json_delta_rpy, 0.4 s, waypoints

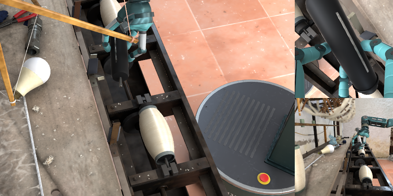R 419 364 835, 15 35 -92, 91 -42 -2, 54, tips 0 -33 151, 36 21 152, -27 16 151. Camera -41 1169 1857, 25 -54 -80, -88 -47 4

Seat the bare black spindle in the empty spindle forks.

{"arm": {"position": {"x": -0.2, "y": -61.0, "z": -82.4}, "rotation": {"roll": 0.5, "pitch": -5.3, "yaw": 11.4}, "grip": 0.27, "thumb": {"thumb_x": 1.0, "thumb_y": 6.2, "thumb_z": -1.9}, "index": {"index_x": -18.0, "index_y": -17.0, "index_z": -7.0}, "middle": {"middle_x": 8.9, "middle_y": 5.0, "middle_z": -1.4}}}
